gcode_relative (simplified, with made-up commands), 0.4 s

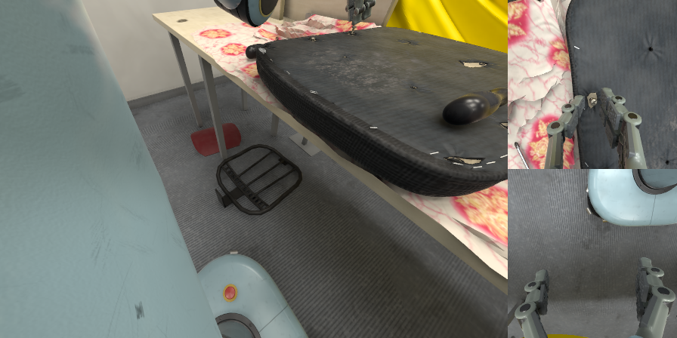R 217 -241 589, 0 0 -100, 0 100 0, 104. L 678 407 845, 31 -23 -92, -33 -94 12, 23. Camera 123 63 944, 35 52 -78, 83 -55 0

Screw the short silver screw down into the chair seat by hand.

T1 G91 G1 X-0.1 Y0.0 Z0.0
T2 G91 G1 X-1.9 Y-3.5 Z-2.4 A11.1 B14.6 C14.7 S22.6
